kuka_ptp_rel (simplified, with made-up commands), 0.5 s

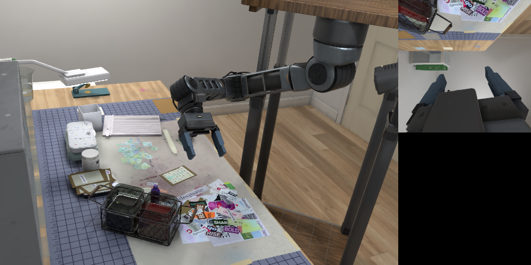R joints 121 62 -84 119 114 -71 116, 625 -265 246, 59 62 -52, -78 61 -15, 94. Torso joints 332. Camera 1564 50 850, -82 -30 -48, -38 92 8

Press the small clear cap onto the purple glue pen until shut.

PTP_REL {A1 1.22, A2 12.24, A3 -15.69, A4 -7.81, A5 4.30, A6 14.35, A7 -11.24}
